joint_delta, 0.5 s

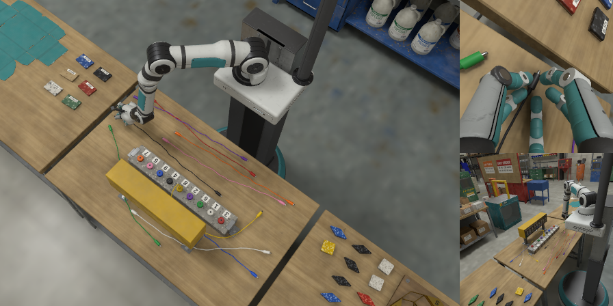R joints 42 76 94 60 -39 96, 395 -484 38, -3 -70 -72, -94 27 -22, 28, tips 0 -22 147, 20 -6 147, 13 18 146, -13 18 147, -21 -7 147. Torso joints 935. Base. Camera 1022 525 1965, -37 -22 -90, -61 79 6

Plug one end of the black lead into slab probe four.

R505526471495502498499t500500500i499500500m500500500r501499500l500500500 B500500500
